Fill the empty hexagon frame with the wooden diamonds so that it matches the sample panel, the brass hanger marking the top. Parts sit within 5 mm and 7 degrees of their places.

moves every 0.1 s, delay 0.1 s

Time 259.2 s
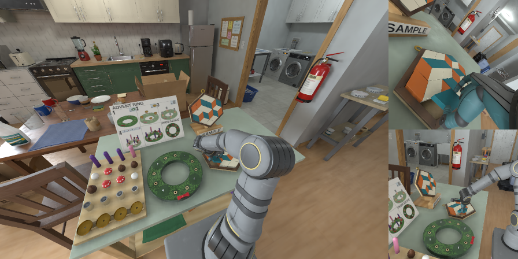C538 R528646366500600504592498540021t514516591i514561591m506537555e536554296

hold
hold
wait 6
R501500501500501500500
hold
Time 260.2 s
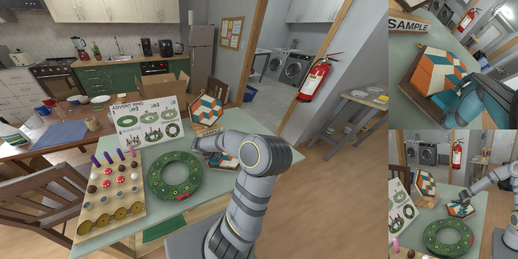C538 R526648364499600504592499538021t514516591i514561591m506537555e536555297

hold
hold
R500504500
R499508500500501500500
R500510502
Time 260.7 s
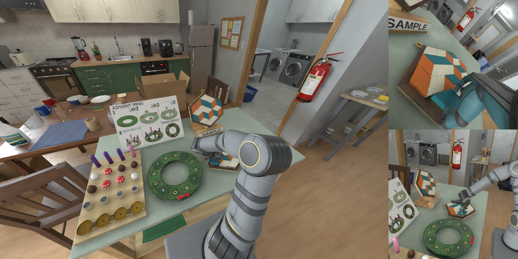C538 R526649365499600504593499537021t514516591i514561591m506537555e536555297

R500507505
R501504505500501500500
R500502504
R500503502
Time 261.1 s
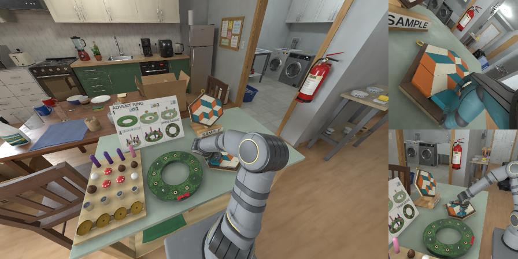C538 R527651366499600504593499536021t514516591i514561591m506537555e537556300

R500504501
R500505500
R500504500
hold
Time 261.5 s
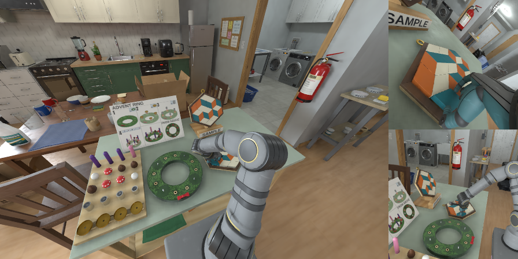C538 R526653366499600504593499536021t514516591i514561591m506537555e538557301

hold
hold
Rt500502499i500496499m500500499
Rt500501500i500499500
Rt500499500i500501500m500500501
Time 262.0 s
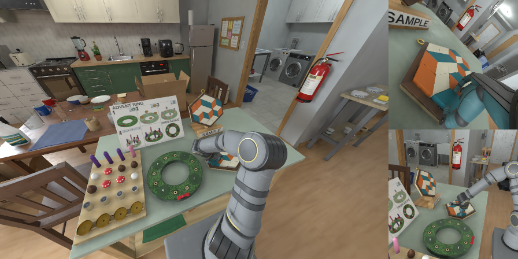C538 R526653366499600504593499536021t514516591i514562591m506537555e538557302

Rt500498500m500500501
Rt500497500i500502500
R500497500t499497500i499505500m500500503
R501488500i499504500m500500505
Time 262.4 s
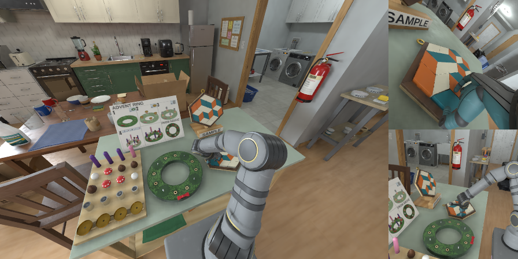C538 R526653366499600504593499536024t514513591i514563591m506537555e538557302

R505478500
R520470501m500500504e497487474
R538469502
R556473503499500500500
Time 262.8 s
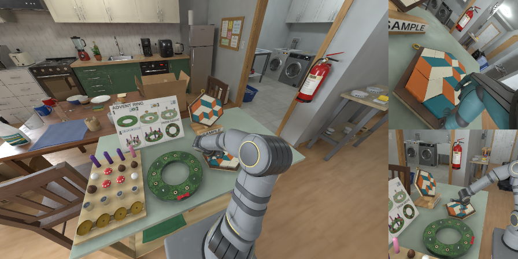C538 R530646366499600504593499536027t513512591i513566591m506537561e537555297

R565478503
R568482503
R569483503499500499500m499500501e508498486
R569484503
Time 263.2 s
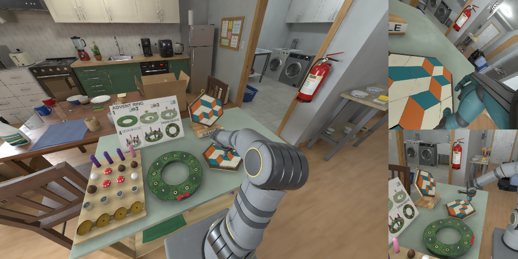C538 R551639367499600503593500536027t513512591i513566591m506537562e536551288

R569484503498500499500
R567484503
R564485502
R556487502
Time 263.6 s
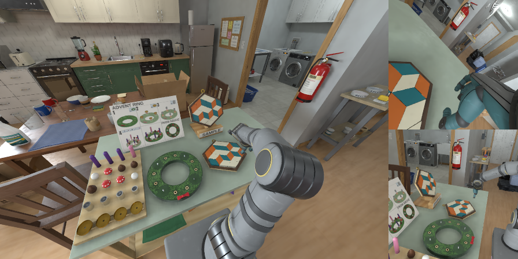C538 R574633368499600501593500536027t513512591i513566591m505537562e541552285

R546489502e520507499
R534492502499500499500
R524494501
R513497500
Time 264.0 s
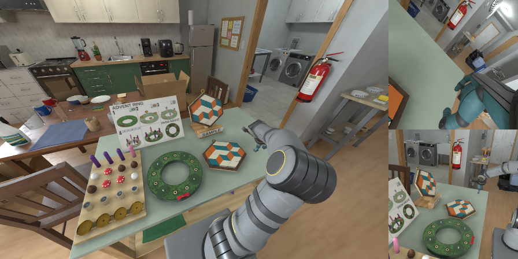C538 R589630368500600500593500536027t513512591i513566591m505537562e547554285

hold
hold
R500500501
hold
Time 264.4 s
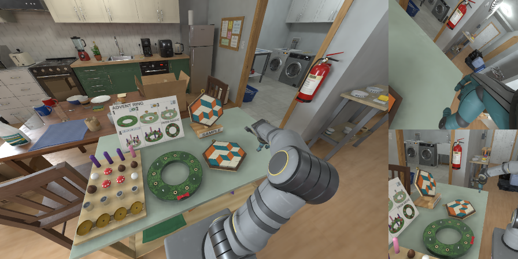C538 R591629368500600500593500536027t513512591i513566591m505537562e549555285

hold
hold
hold
hold
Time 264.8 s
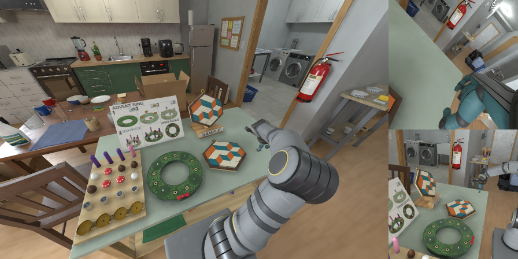C538 R591629368500600500593500536027t513512591i513566591m505537562e549555285

hold
hold
hold
hold
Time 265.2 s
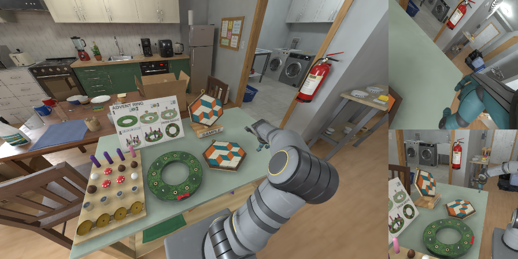C538 R591629368500600500593500536027t513512591i513566591m505537562e549555285

done
